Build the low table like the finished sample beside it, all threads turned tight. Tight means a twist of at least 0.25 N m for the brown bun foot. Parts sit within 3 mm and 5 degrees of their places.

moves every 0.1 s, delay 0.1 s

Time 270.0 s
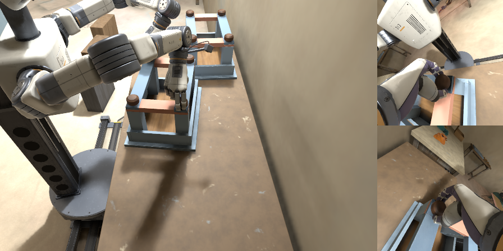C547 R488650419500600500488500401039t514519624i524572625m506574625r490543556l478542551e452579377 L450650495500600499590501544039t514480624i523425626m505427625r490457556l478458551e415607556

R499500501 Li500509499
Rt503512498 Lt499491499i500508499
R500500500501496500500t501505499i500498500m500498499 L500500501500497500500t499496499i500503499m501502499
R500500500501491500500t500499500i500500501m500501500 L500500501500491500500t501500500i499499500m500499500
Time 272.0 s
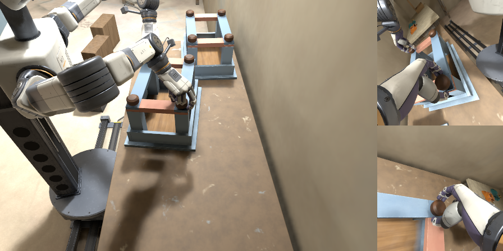C547 R488650419500600500587500452050t515514624i524579626m507579625r490540566l479539560e443580354 L449650496500600500494500600051t515486624i523420626m506421625r490459566l479460559e391604574

R499500500500501500500t501508499i499497499m500497499r500500499l500500499 Lt500496499i499502499m500501499
R499500500500502500500t502521495i498492498m499493497r500500497l500500497 L499500501500502500500t502483496i498507498m500506497r500500498l500500498
R499500501500505500500t503534489i497486496m499487494 L499500501500505500500t503470491i498513496m499512495r500500497
R500499500500510500500i498484496m499485494r500500497 L500500500500510500500t504467489i499517495m499515494l501500497
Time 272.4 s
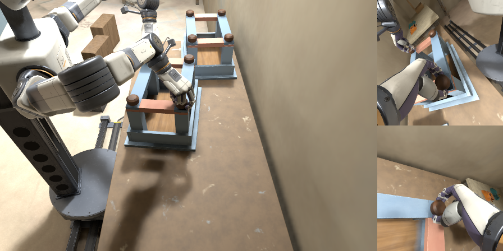C547 R488650419500600500587500450039t515519624i524573625m507574626r490540565l479540559e443579354 L449650496500600500495500600039t515480624i523425626m506426625r490459566l479460559e391604574

R500499499500519500500t504535488i498480495m499481493r500500497l501500498 L500500500500519500500t503467489i499520495m500518494r500500497
R500499499500527500500l501501498e508493524 L499499500500527500500t502467489r500500497l501499498e520503488
R500499499500532500500t507535488m500482494r500500497l501501498 L499499499500532500500l500500498
R500499499500531500500t509535488i496483495r500500497l500500498 L499499500500530500500t498467489r500500497l500500498
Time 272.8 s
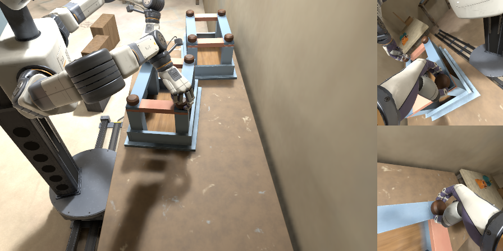C547 R488650420500600500572500430036t511521624i526571625m506573625r491540561l479540556e446578361 L450650496500600499520501598036t518478624i524426625m505427625r490460562l479460556e396606572

R499499499500519500500t510533490m500484495l500500498 L498499500500519500500
Rt511531490i496485496m499485495r499501497l500500498 Lt495467488r500499497l500500498
Rt512529492i496486497m499486496l500501498
Rt512528492i496487497m500487496
